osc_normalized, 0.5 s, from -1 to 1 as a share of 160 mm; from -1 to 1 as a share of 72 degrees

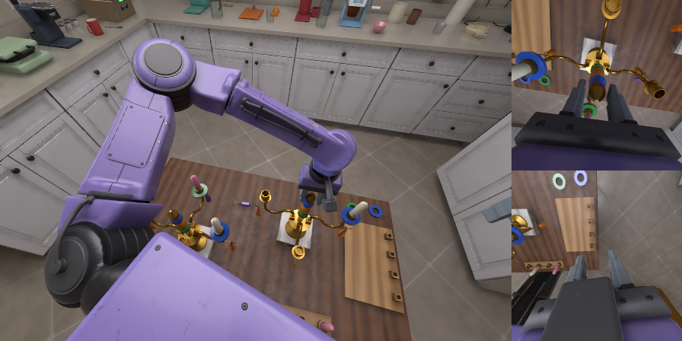R 520 -361 407, 0 0 -100, 39 -92 0, 41. L 425 21 304, 0 0 -100, -26 97 0, 38. Base. Head 29 54. Camera 114 34 810, 51 28 -81, 48 -88 0

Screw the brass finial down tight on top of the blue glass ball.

[0.000, 0.000, 0.000, 0.000, 0.000, 0.000, 0.13, -0.001, 0.001, -0.004, 0.005, 0.000, 0.110, 0.91, 0.000, 0.000, 0.000, 0.000, 0.000]
